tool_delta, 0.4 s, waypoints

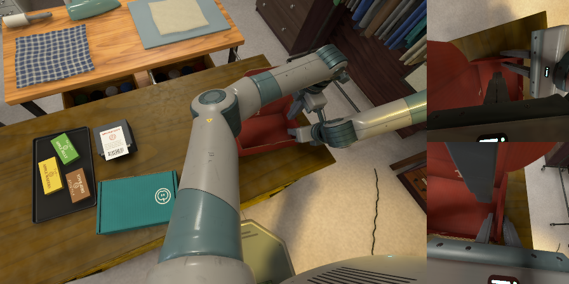R 363 743 404, -7 87 49, 97 -5 23, 26. L 323 664 424, 1 100 0, 27 0 -96, 0. Base. Camera 781, 5 91 42, 100 -5 0

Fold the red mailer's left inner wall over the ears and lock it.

R503501499499497500500 L451504498500500473505 B500500500
